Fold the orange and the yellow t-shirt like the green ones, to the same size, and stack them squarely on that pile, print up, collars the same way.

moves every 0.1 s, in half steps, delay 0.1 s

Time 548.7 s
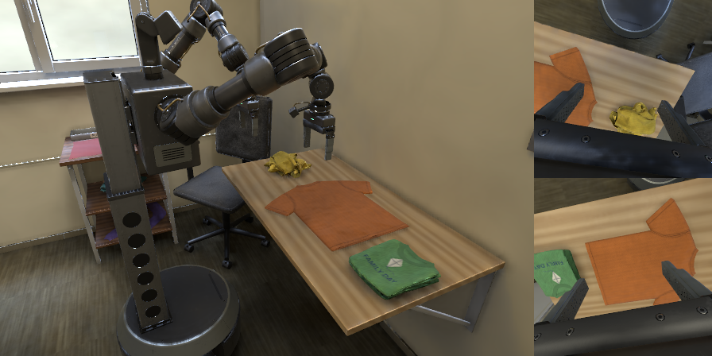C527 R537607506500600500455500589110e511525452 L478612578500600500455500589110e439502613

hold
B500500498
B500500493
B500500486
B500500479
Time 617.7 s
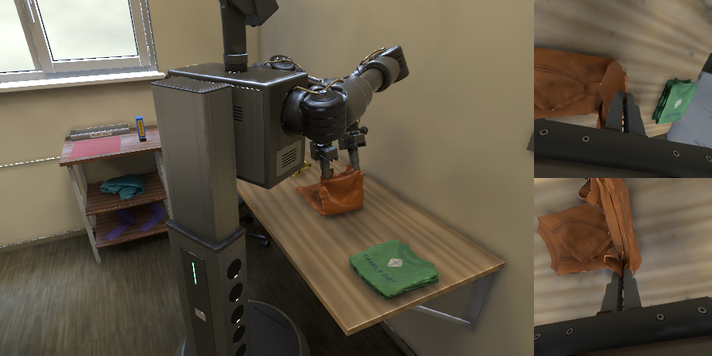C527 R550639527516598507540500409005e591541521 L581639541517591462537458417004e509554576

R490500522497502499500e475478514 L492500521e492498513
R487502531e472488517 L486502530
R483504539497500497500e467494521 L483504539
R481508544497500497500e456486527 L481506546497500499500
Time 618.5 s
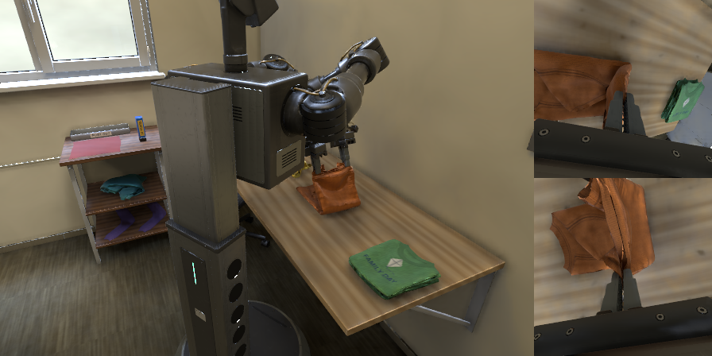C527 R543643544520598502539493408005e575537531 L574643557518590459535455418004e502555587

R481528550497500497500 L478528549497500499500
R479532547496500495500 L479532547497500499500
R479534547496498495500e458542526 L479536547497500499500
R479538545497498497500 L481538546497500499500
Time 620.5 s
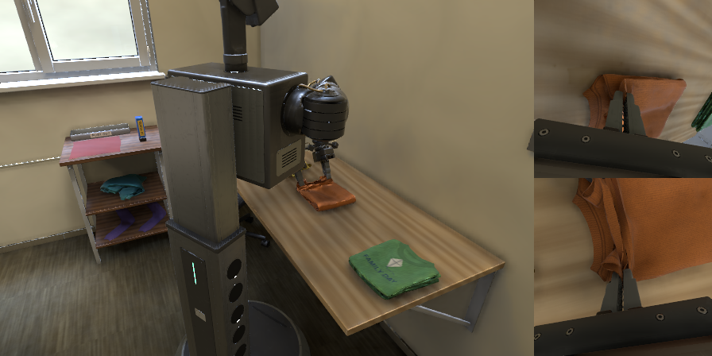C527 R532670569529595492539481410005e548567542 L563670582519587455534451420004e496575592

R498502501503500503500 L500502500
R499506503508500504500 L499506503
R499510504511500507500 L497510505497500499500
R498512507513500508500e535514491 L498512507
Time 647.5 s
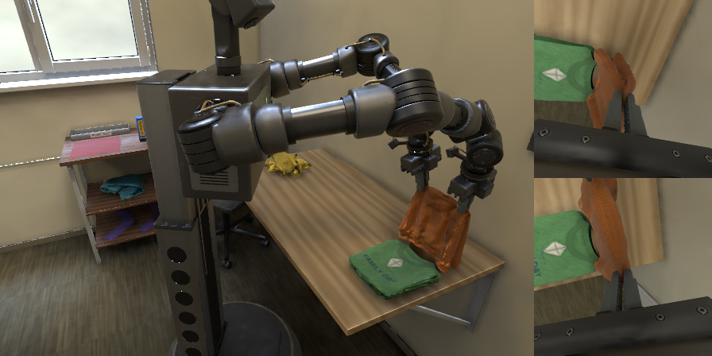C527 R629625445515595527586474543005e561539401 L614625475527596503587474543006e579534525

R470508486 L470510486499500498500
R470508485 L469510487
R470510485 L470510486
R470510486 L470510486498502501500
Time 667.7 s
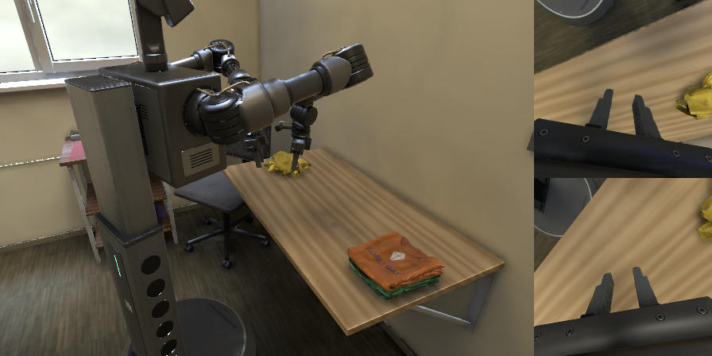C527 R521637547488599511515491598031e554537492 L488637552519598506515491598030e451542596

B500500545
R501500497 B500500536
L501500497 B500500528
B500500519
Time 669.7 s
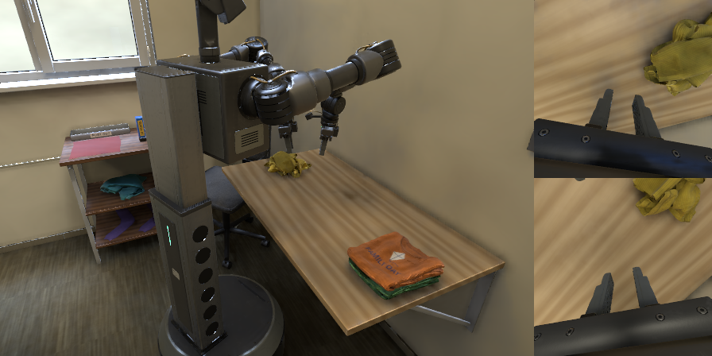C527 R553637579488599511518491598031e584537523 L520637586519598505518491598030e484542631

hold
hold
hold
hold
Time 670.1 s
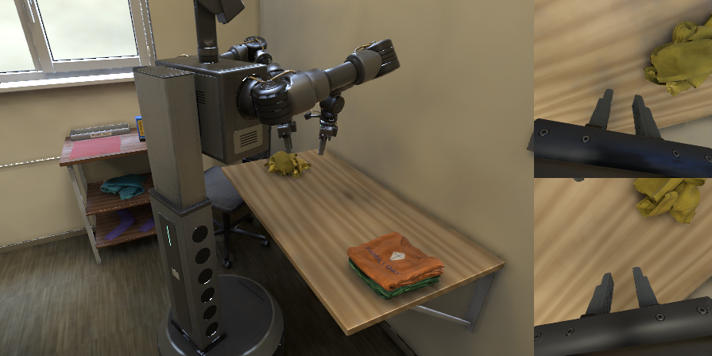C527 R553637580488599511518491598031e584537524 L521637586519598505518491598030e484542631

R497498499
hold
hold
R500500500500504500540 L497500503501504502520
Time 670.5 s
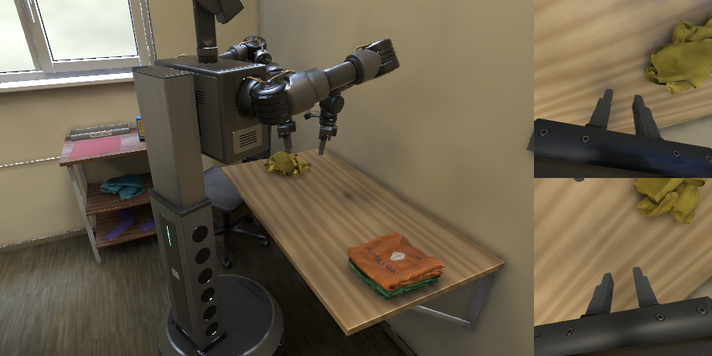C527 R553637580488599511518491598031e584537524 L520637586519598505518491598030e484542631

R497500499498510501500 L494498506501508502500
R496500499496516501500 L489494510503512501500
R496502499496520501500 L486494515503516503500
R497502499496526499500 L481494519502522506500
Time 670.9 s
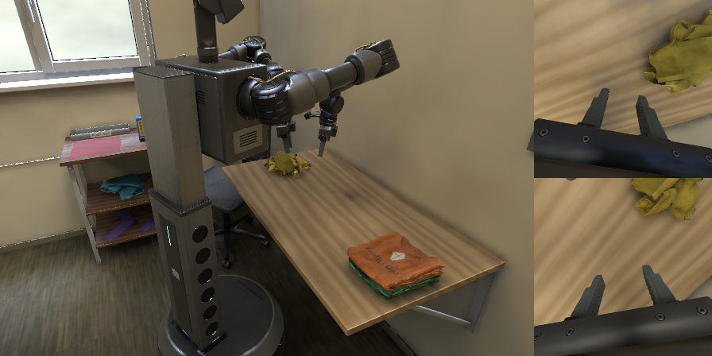C527 R552637579488599511524492597065e584537524 L519636587518598505523491597049e483541632

R497502497496532499500 L480494521502526506500
R495502497494534502500 L476492523504530505500
R495502497494536502500 L474492523504530505500
R496502499494538502500 L476492523502530508500
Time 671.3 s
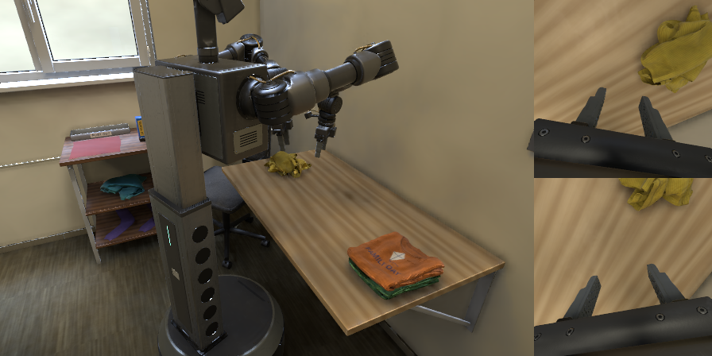C527 R552638579490599509547496588071e584538525 L514635591515599504543490590050e478539637

R495504497496538499500 L476492524502530508500
R495504497496536499500 L476492524502530506500
R495504497496536501500 L476492523502530506500
R496504499496538501500 L478492522502530506500
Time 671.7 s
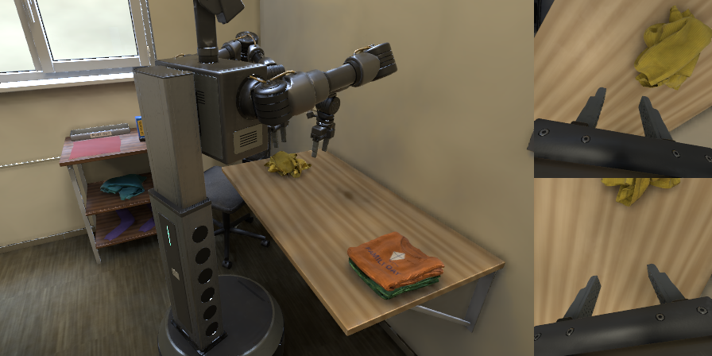C527 R551638579492599508568499573071e583540526 L509633596511599503561491579050e474537641

R497504499496538501500 L478492522502530506500e479482513
R497504497496536501500 L478492522502530506500
R495504497498536501500e497502505 L478492522502530506500
R495504497498538501500 L480494521502530506500
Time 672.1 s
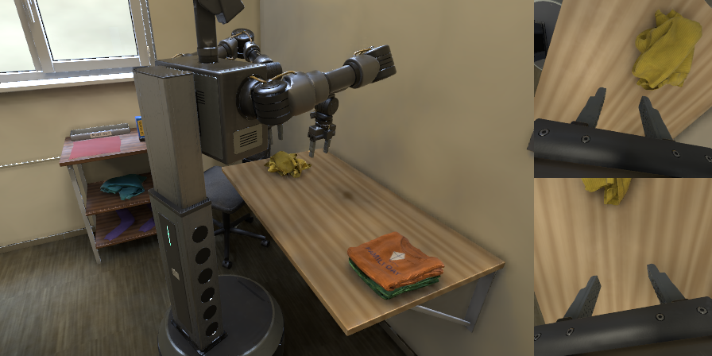C527 R550639578493599508584502555071e583541527 L505632600508600502575492566050e470534644

R496504499498538501500 L480494521501530504500
R496506499496536501500 L481494521501530504500
R496506499497536503500 L481492519501528504500
R496506499499536503500 L481494519501528504500
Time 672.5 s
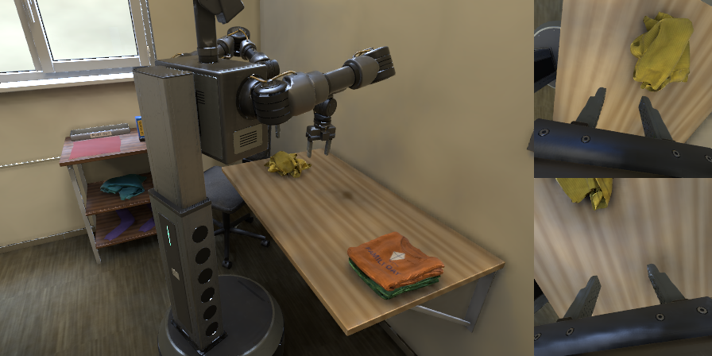C527 R549640578495600507596503528071e583543528 L501630605505600501589495546050e465532647

R497504499498538501500 L481494519499528504500
R495504497498538501500 L483494518499530504500
R496506499499536503500 L483494518501528504500
R496506499499536503500 L484494516501528504500
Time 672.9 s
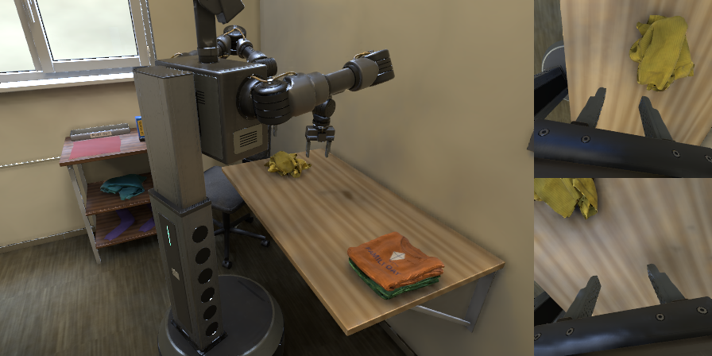C527 R548641578495600508600505501071e583545528 L497629609503600501596497526050e460531650

R497506499499536503500 L486494515499528503500
R497506497499536503500e499502503 L486496515499528503500
R495506497499536503500 L484496516501528502500
R496506499498538501500 L486496515501528502500
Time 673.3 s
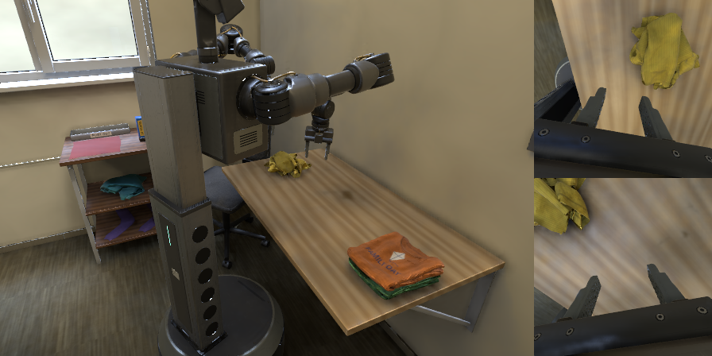C527 R548642577495600508598506479071e583546528 L494628611501600500600499509050e457531652

R496506499499538503500 L488496514501528502500
R497506499499538503500 L490496514500528500500e485490505
R497506499499536503500 L490496514500528500500
R496506499499536503500 L489496512500526500500
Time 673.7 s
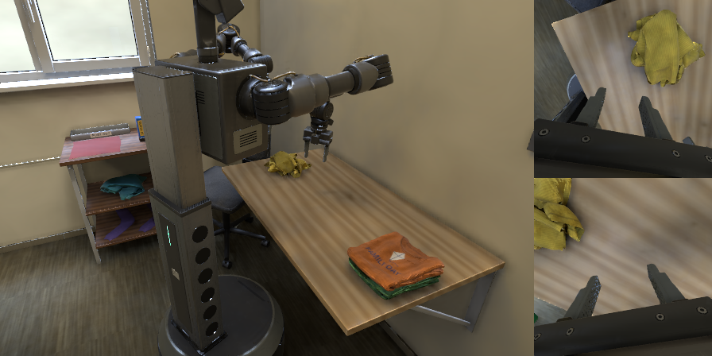C527 R547644577496600508588507453071e583548529 L492627615500600500599500489050e454530653

R496506499499536503500 L491496511500526500500
R496506501499538503500 L491498511500528500500
R496508501499538503500 L491498511500528500500
R496508501499536504500 L491498511500526500500
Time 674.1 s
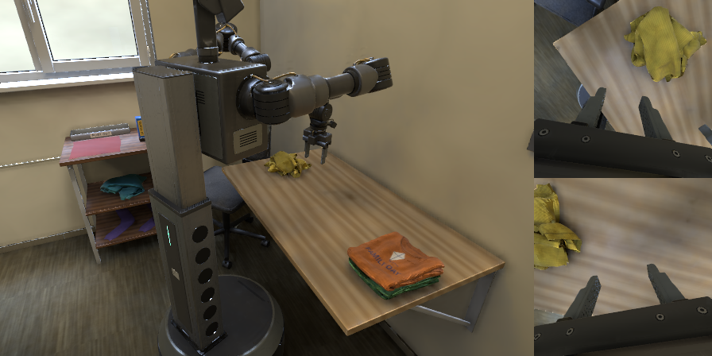C527 R546645577496600508573508432071e583550529 L490627617500600500595500470050e451529655

R494508502499536504500 L493496511500526500500
R495508504501536504500 L493496511500526500500
R494508506501536504500 L491498511500526500500
R494508506501536504500 L491498511500526500500
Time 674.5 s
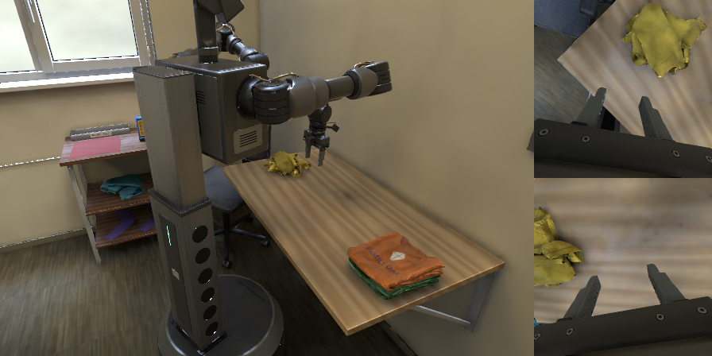C527 R545647578496600509553510415071e584553529 L488626619500600500588500452050e448528656

R494508506501538504500 L493498511500528500500
R494508506500538506500e499506503 L492498509500528500500
R492508509500536506500e501510502 L492498509500526500500
R493510511502536506500e501514502 L492498509500526500500e490492501
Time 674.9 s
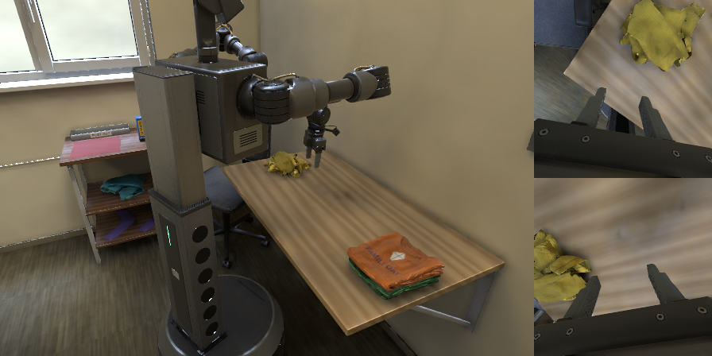C527 R544648579495599510528512405071e584556529 L487626621500600500577500436050e446528657

R490510509502536506500 L493498511500526500500
R491508511502536508500 L493496511500526500500
R491510511502536508500 L492498509500524500500
R493510511502536508500 L494498508500524500500
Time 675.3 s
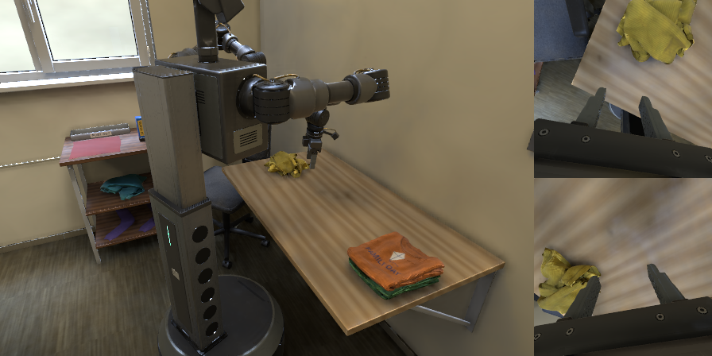C527 R542651582493599513499513401071e584560529 L485625624500600500562500422050e443527658

R491512511502536508500 L494498508500526500500
R492512513502536508500 L494498508500526500500
R490510514502536508500 L494498506500524500500
R490510514503536510500 L494498506500524500500
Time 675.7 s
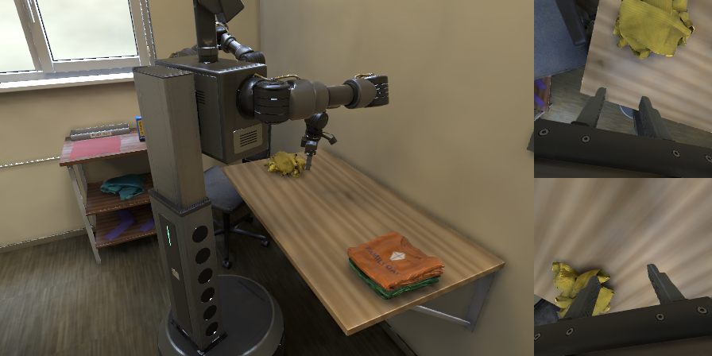C527 R540653584492598517473514405071e583564529 L484625625500600500547500412050e441527659

R490510514503536510500 L496498508500524500500
R490512514501536510500 L496498508500526500500
R488512516501536510500e497516503 L496498506500526500500
R488512516502536512500e498516501 L496498506500524500500
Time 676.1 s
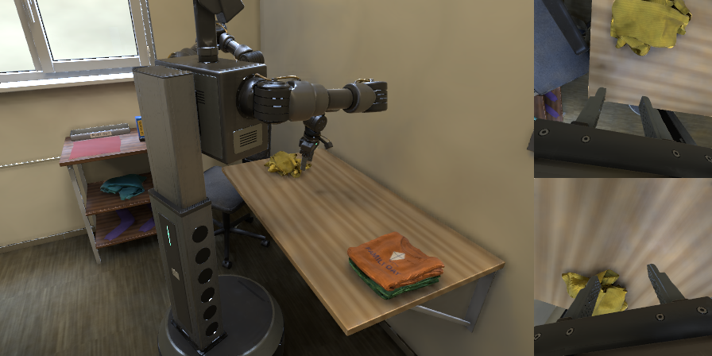C527 R539655587490597520451513414071e583568529 L483625627500600500533500406050e439527659

R490512516502536512500 L496498506500524500500
R490512516502536512500 L497500503502524499500
R490510516504536511500 L497500503502524499500e499492498
R490512516504534511500 L499500503500524500500
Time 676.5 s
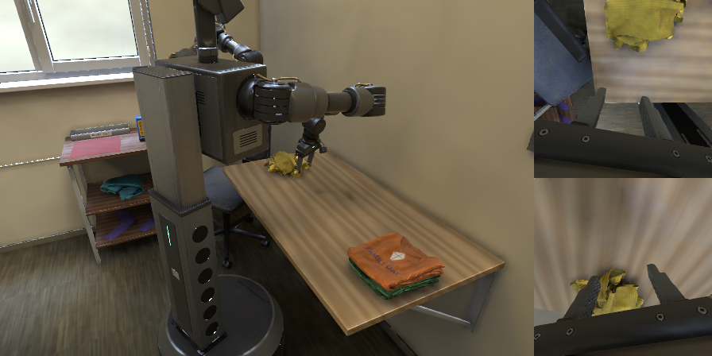C527 R536658591487596525428508432071e582573529 L482625628500600500514500401050e438527659

R492512515502530512500 L499498503500522500500
R492510513502526512500 L499500503500518500500
R491508511501524510500 L499500503500514500500
R494506508500518506500 L498500501500512500500
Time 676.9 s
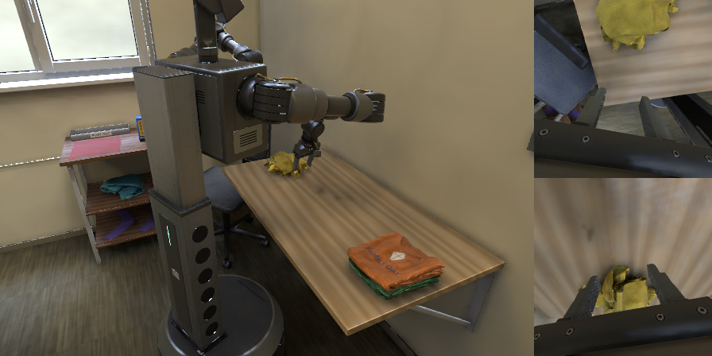C527 R534660593485595529414502448071e582577528 L482625628500600500499500400050e438526660

R496504506501512504500 L500500500500508500500
L500500500500504500500
R500500500501502502500
R500500500
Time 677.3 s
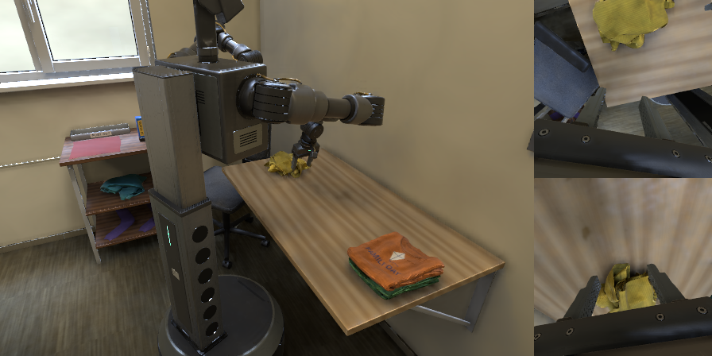C527 R534661594485594531411500455071e582578528 L482625629500600500494500400050e438526660

hold
hold
R498500507497500499497
R496502514495500497500
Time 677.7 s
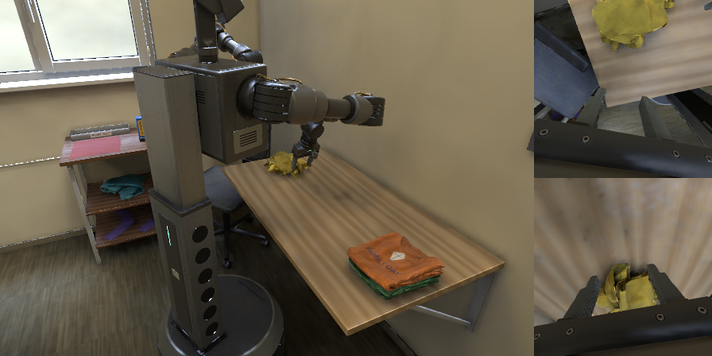C527 R534661595484594530411500455071e582578529 L482625628500600500494500400050e438526660

R495506523492500496500
R494508527492500494500
R495512529489500493500
R494516527487500494500
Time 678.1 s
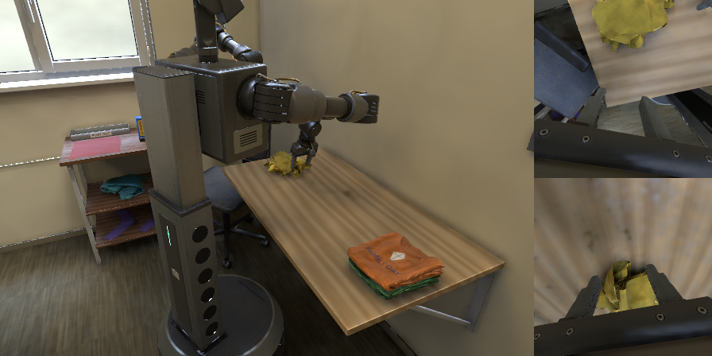C527 R533662599487596525411500455068e576578537 L482625629500600500495500400050e438526660

R493518523487500494500
R495520518489500493500
R495522516492500494500
R496526514495500497500
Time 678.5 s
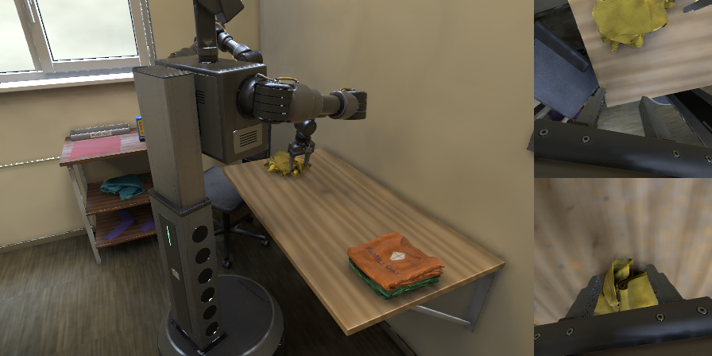C527 R532665603491598518411500455068e571578544 L482625629500600500495500400050e438526660

R495530512497500497500
R497534509497500497500
R496536508497500499500
R497538505497500499500e481518512
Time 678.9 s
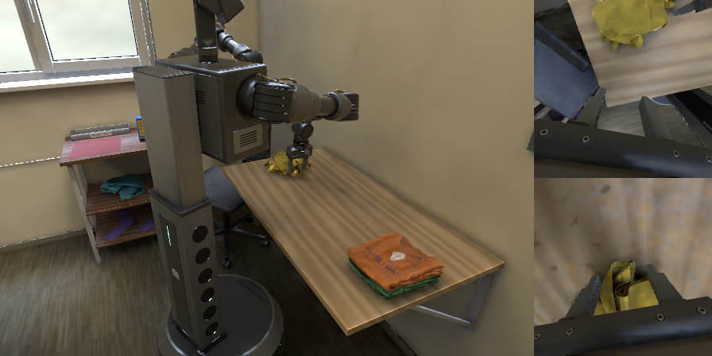C527 R531673606493599514411501455068e565582549 L482625628500600500495500400050e438526660

R499532503497500499500e485512511
R498522501497500499500
R499510498
R499504498
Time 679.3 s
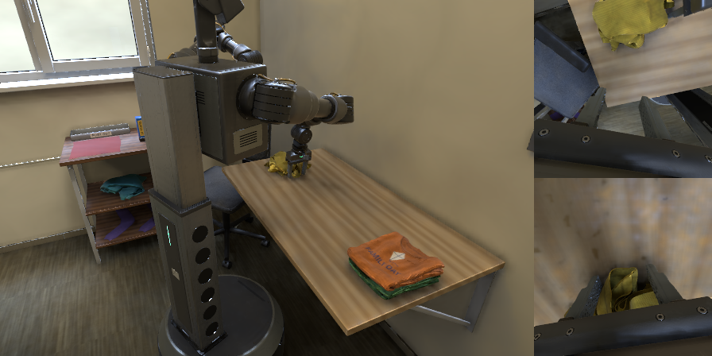C527 R530678607494599512411500455068e562584551 L482625629500600500495500400050e437526659

hold
R500500500
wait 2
R500500500500500500460
R500500500500500500460
R500500500500500500460
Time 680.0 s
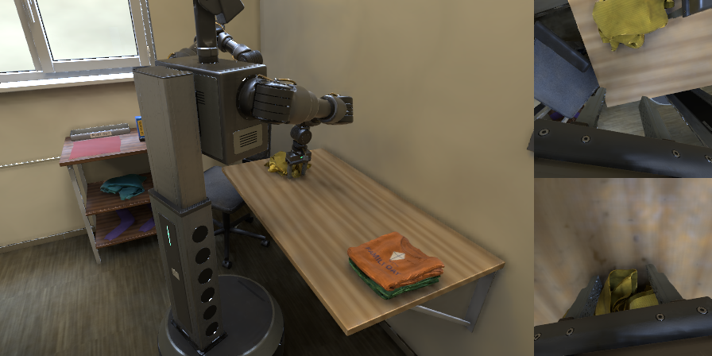C527 R530679607494599512411500455068e562584550 L482625629500600500495500400050e437526660

hold
R500498500500500500460
R500498500500500500490
R500500500500500500490
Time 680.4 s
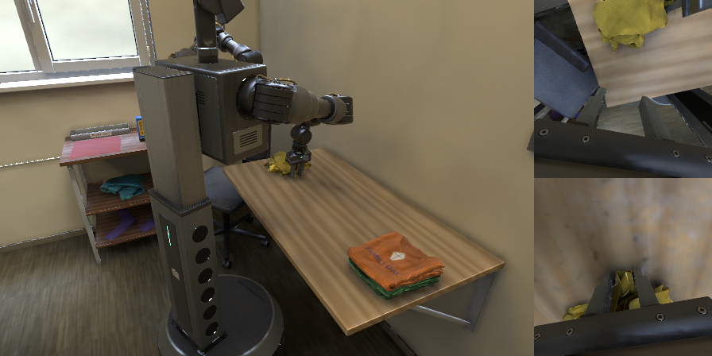C527 R530679607494599512411500455028e562584551 L482625629500600500495500400050e437526660

R500500500500500500490
R499500498500500500490
R499500498500500500490
R502500499500500500494
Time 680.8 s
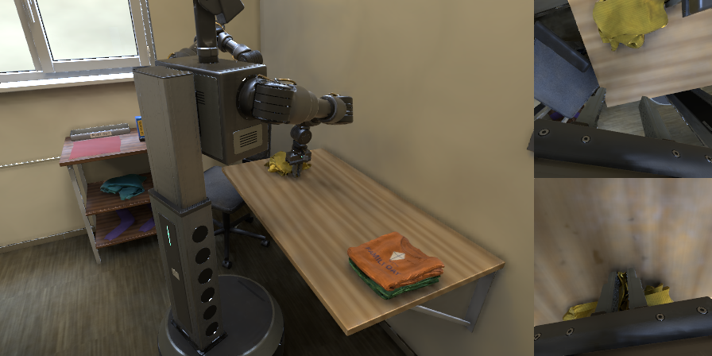C527 R530679607494599512411500455013e562584551 L482625629500600500495500400050e437526660

R500500500500500500495
hold
hold
hold
hold
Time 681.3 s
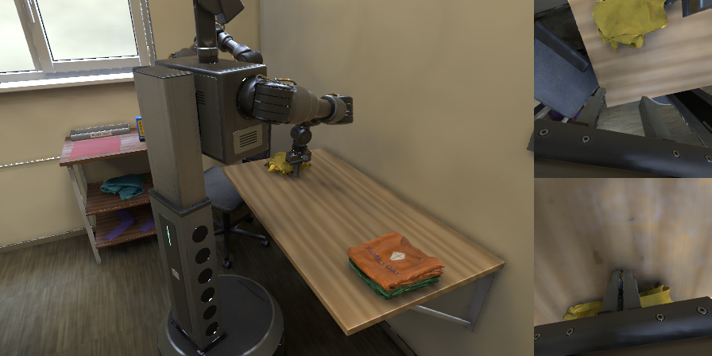C527 R530678607494599512411500455004e562584550 L482625628500600500495500400050e437526659

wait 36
R502498493
R506494486503500501500
R510488478
R510484472503500501500
R512480467503500501500
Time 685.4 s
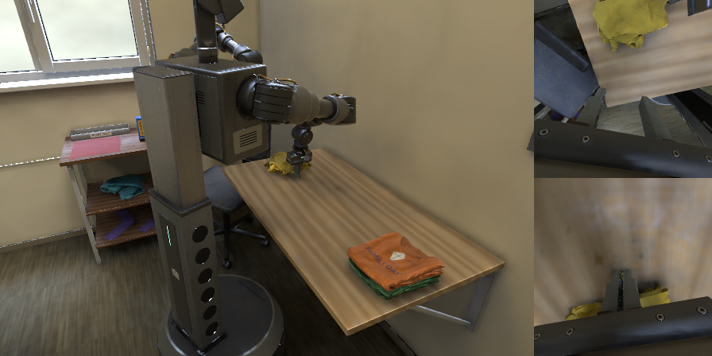C527 R531677604494599513411500455004e565584548 L482625629500600500495500400050e437526660

R515476462505500503500
R514470460505500503500
R516464457505500503500
R514458458
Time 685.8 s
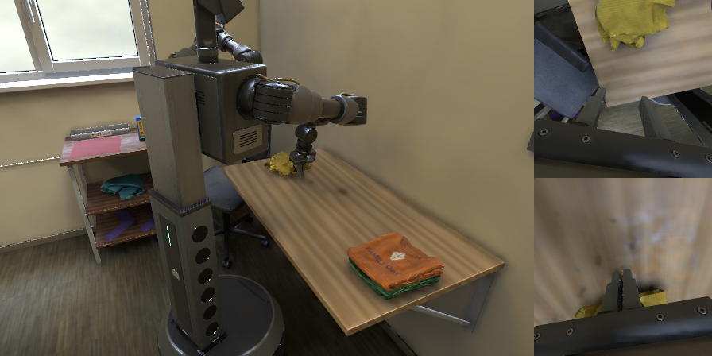C527 R534672596492598517411501455004e575581538 L482625629500600500495500400050e437526660

R511454463503500501500
R508448466500500500500e526460475
R509444468497500499500e520456483
R507440468496500499500e517454486
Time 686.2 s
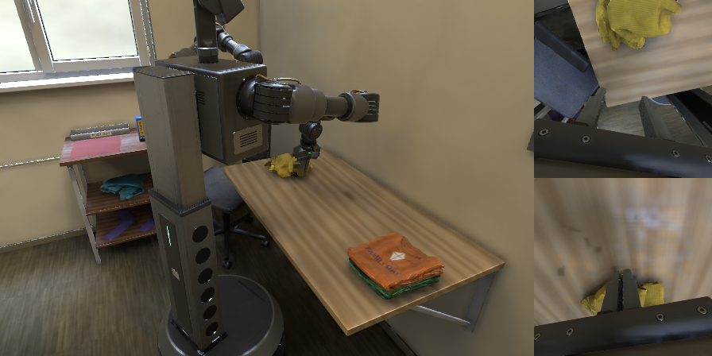C527 R536663589492598518411501455004e580576533 L482625628500600500495500400050e437526660

R507438470496500499500e515454487
R506434473496500499500e511448490
R505434475496500499500e509430495
R503430478496500499500e505418496 Le498502501
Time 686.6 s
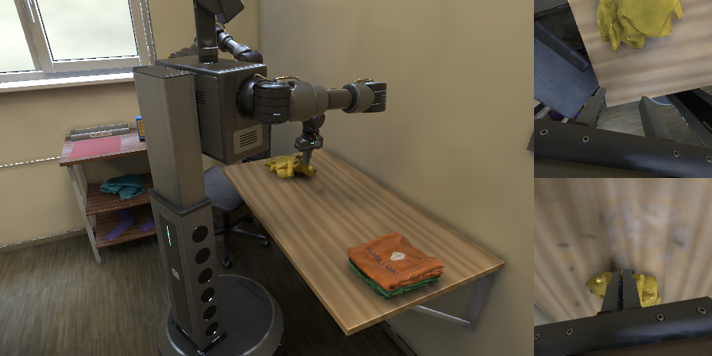C527 R538650583493598516411500455004e583566530 L482625628500600500495500400050e438526660

R503430482495500497500e501426497
R500430487e499432496
R499434492496500499500e490424501
R498434494495500497500e488422502
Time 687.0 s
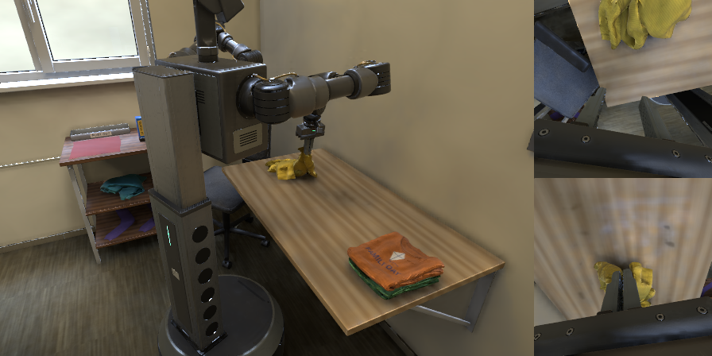C527 R538636579494599513411501455004e584551529 L482624629500600500495500400050e438526660

R497432497495500497500e482426504
R497434499495500497500e479424500
R498434501495500497500e477424499
R498432501493500498500e477432499
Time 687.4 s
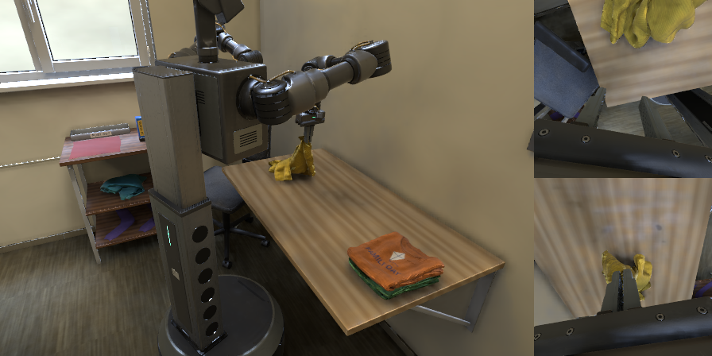C527 R538623579496599510411501455004e580535529 L482625629500600500495500400050e437527660

R496432501493500498500
R495434504495500497500e476442497
R496432506495500497500e467430496
R494434506495500497500e463432497
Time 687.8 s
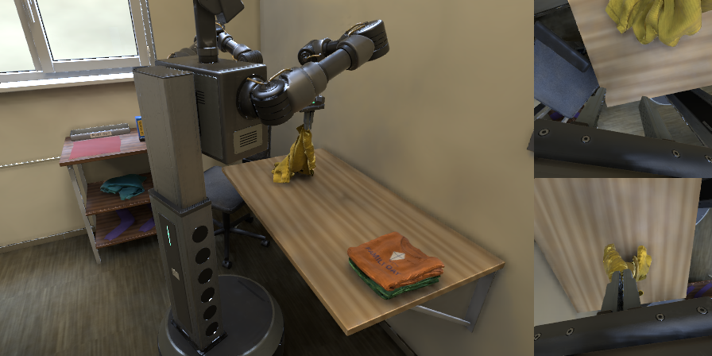C527 R538609579497600506411500455004e576522529 L482625629500600500495500400050e437527660

R494436506495500497500
R493442511495500497500
R495448510e466454500
R495458510497500499500e464452499
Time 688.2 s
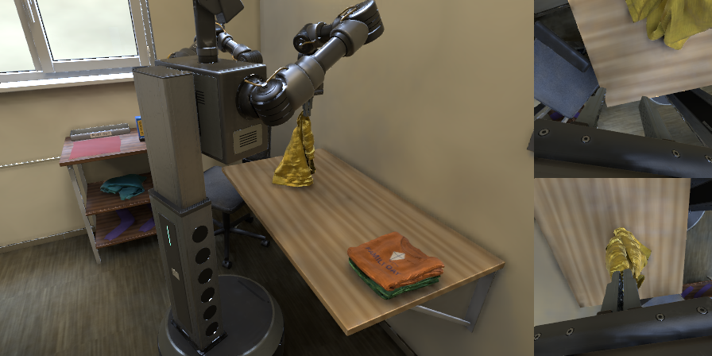C527 R536595581499600502411500455004e567508528 L482625628500600500495500400050e437526660

R496464508497500499500e468460500
R494472508
R497478505497500499500
R499488504
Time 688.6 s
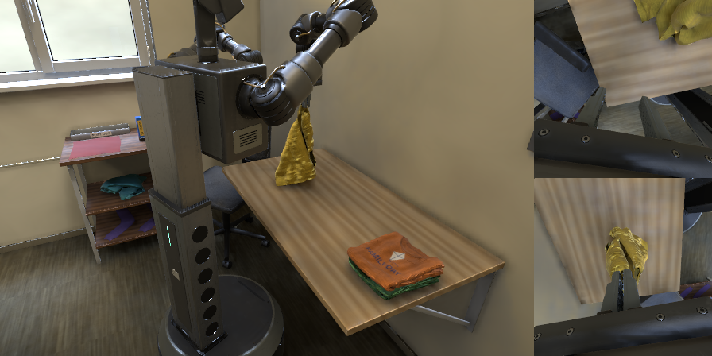C527 R535588582500600501411500455004e562502528 L482625628500600500495500400050e438526660

hold
hold
hold
hold
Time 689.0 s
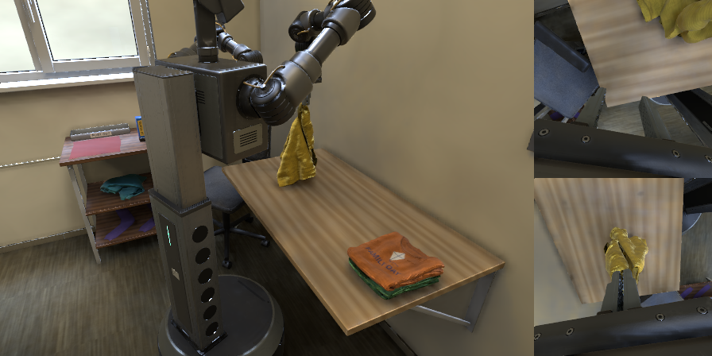C527 R535587583501600500411500455004e562502528 L482625629500600500495500400050e438526660

L500498500
R500492500 L500492500
R499482498e501482497 L500482500e499478498
R499470498e501468497 L499470498e502466499
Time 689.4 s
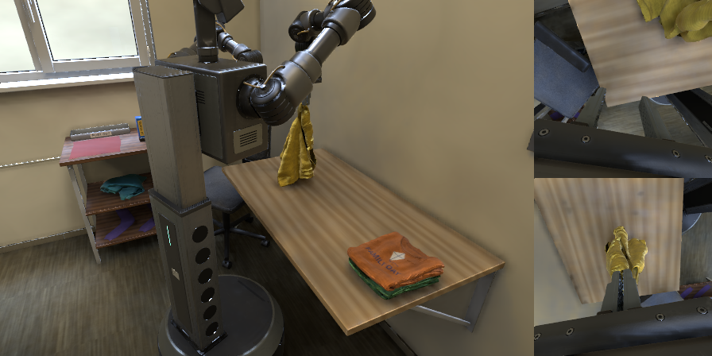C527 R535587583500600500411500455004e562501528 L482624629500600500495500400050e437526660

R499458498e502458499 L499458498e502458499
R500450500e499454498 L499450498e498454501
R500444500e499450496 L500444500e496448499
R500446500e499450496 L500446500e497448499
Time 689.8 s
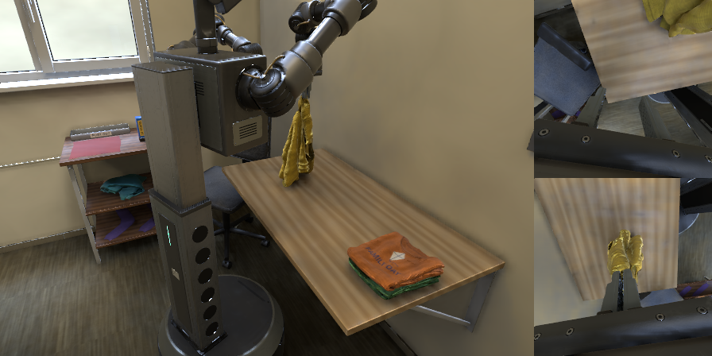C527 R535578583500600500411500455004e562494528 L482616628500600500495500400050e437518659

R500452500e499454498 L500454500e500454500
R500456500e499456498 L500456500e500456500
R500460500e500458500 L500460500e500458500
R500460500e502460499 L500462500e500460500
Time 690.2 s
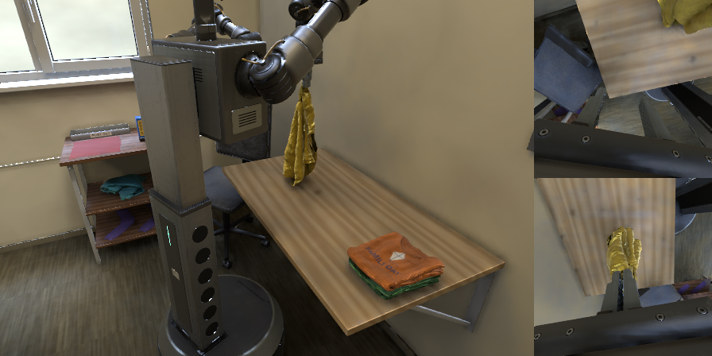C527 R535567583500600500411500455004e561482528 L482605628500600500495500400050e437506659

R500458500e502458499 L500460500e500460500
R500458500e502458499 L500458500e500458500
R500456500e500456500 L499456498e500456500
R499456498e499456498 L499456498e500458500
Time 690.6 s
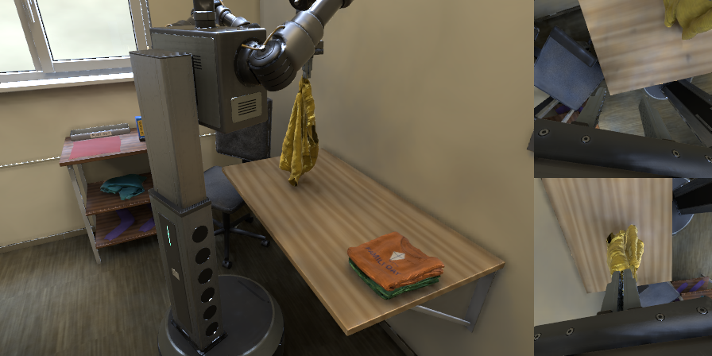C527 R535559583500600500411500455004e561473528 L482596629500600500495500400050e437497659

R500458500e500458500 L500458500e500460500
R500460500e502460499 L500460500e500460500
R500460500e502458499 L500460500e500460500
R500458500e502456499 L500458500e500458500
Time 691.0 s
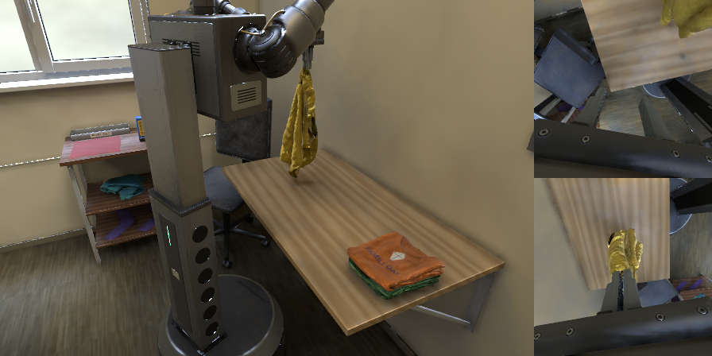C527 R535551583501600500411500455004e561467528 L482589628500600500495500400050e437491659

R500456500e502456499 L500456500e500456500
R499456498e502456499 L499456498e500456500
R499458498e502456499 L499458498e500458500
R500464500e503460501 L500464500e503462501
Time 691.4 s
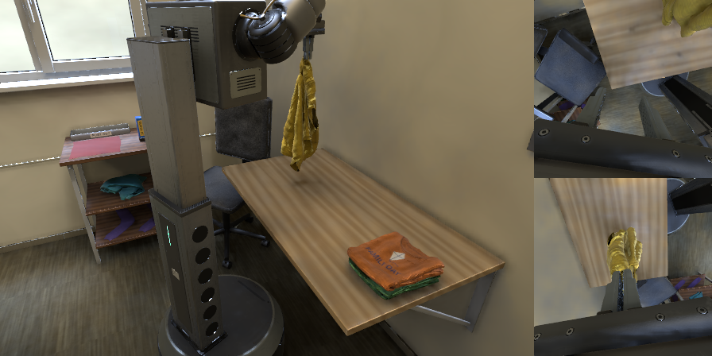C527 R535541583500600500411500455004e562456528 L482579628500600500495500400050e437480659

R500474500e503470503 L500476500e504472501
Re503484501 L500488500
hold
hold
